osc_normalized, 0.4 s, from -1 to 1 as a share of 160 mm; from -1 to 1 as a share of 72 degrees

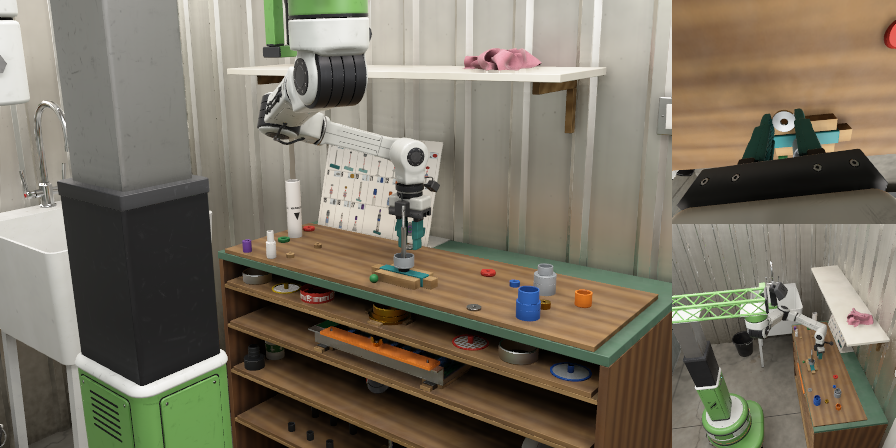R 759 149 85, 0 0 -100, 9 -100 0, 30. Base. Camera -636 -907 607, 71 66 -26, 68 -74 -3

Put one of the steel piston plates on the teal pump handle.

[-0.117, 0.145, 0.521, -0.001, 0.003, 0.221, 1.00, 0.000, 0.000, 0.000]
